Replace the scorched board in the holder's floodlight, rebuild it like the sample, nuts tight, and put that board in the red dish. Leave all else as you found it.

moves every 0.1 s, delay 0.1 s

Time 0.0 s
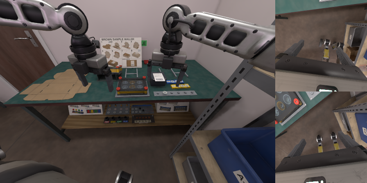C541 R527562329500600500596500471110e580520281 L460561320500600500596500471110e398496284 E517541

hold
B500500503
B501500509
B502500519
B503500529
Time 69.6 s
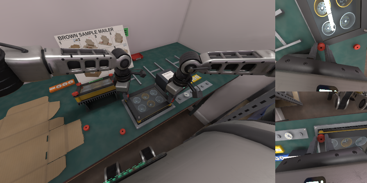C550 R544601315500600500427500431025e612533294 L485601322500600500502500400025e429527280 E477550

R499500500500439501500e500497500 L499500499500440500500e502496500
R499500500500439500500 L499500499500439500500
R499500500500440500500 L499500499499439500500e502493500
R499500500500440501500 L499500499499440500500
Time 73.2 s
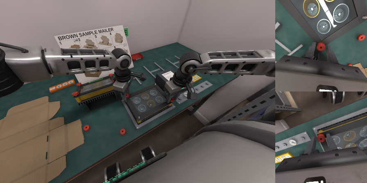C550 R544601316500600500404500473036e612533294 L485601322500600500455500411036e429528280 E477550

R500500500500560500500 L500500500500560500500
R500500500500560500500e499498502 L501499500500560500500
R500500500500560500500 L501500500500560500500
R500500500500560500500 L500501500500561500500
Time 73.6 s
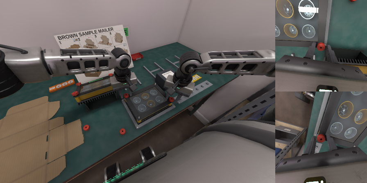C550 R544601315500600501419500558036e612533294 L485601322500600500402500478036e428529280 E477550

R501501499499557500500 L500501500500557500500e500502500
R500500500500536500500 L500499500500535500500
R500500500500509500483 L500499500500509500483
R500500500500477500500 L500500500500477500500
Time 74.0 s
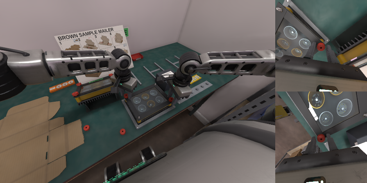C550 R544601316500600500480500598036e612533294 L485601322500600500414500551036e428530280 E477550

R500500500500453500500 L500500500500452500500
R500500500500442500500 L500500500500442500500e501497500
R500500500500439500500 L500500500500440500500
R500500500500439500500 L500500500500439500500e501496500
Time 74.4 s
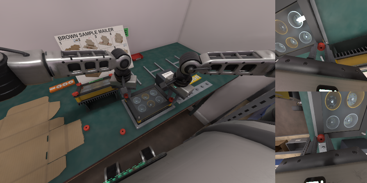C550 R544601315500600500431500573025e612533294 L485601322500600500400500497025e428530280 E477550

R500500500500440500500 L500500500500439500500
R500500500500440500500 L499500500500440500500e501495500
R500500500500439500500e500499501 L499500500500440500500
R500500500500439500500 L499500500500440500500
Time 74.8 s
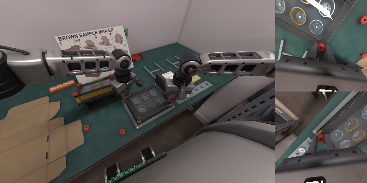C550 R544601315500600500400500492025e612534294 L485601322500600500440500420025e429528280 E477550

R499500500500440500500 L499500500500439500500
R499500500500440500500 L499500500500439500500e501496500
R499500500500439500500 L499500500500440500500
R499500500500439500500 L499500500500440500500
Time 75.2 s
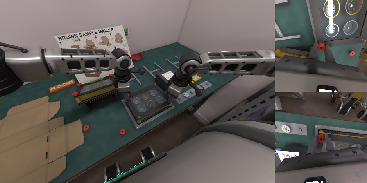C550 R544601315500600500444500417025e612533294 L485601322500600500525500403025e429527280 E477550

R499500500500439500500 L499500500500439500500e503496501
R499500500500440500500 L500500499500439500500
R499500500500440500500 L500500499500440500500e502494500
R499500500500439500500 L500500499500440500500
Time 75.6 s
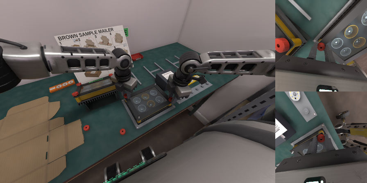C550 R544601316500600500530500405025e612533294 L485601322500600500591500459025e430525280 E477550

R499500500500439500500 L500500499500440500500e503493500
R499500500500440500500e500498502 L500500499500439500500
R499500499500440500500 L500500499500439500500
R500500500500439500500 L500500500500440499500
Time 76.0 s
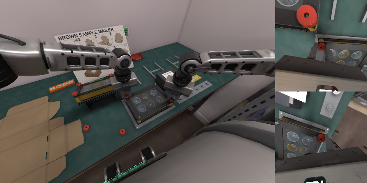C550 R544601316500600500593500464025e612533294 L485601322500600500589500545025e431522280 E477550

R500500500499439500500 L500500500500440499500e501493499
R500500500499440500500 L500500500500440500500
R500500500500444500500 L500500500500444500500
R500499500500464500500 L500499500500464500500e504493500
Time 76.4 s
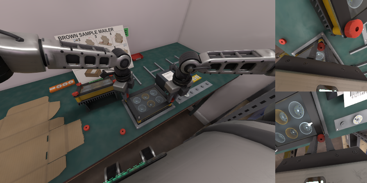C550 R544601316500600499586500550025e612533294 L485601322500600500520500598025e432520280 E477550

R500498500 L500498500
R500498500500498500500 L500498500500498500500
hold
hold
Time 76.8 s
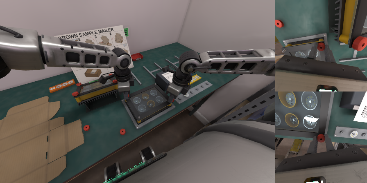C550 R544600316500600500566500575025e612533294 L485600322500600500489500599025e433518280 E477550

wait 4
R500501500
hold
hold
hold
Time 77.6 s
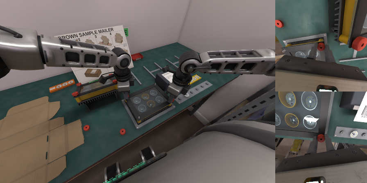C550 R544600316500600500566500575025e612533294 L485600322500600500489500599025e433518280 E477550

R500501500
R500502500500504500511
R500502500500524500500
R500501500500546500500
R500500499500557500500
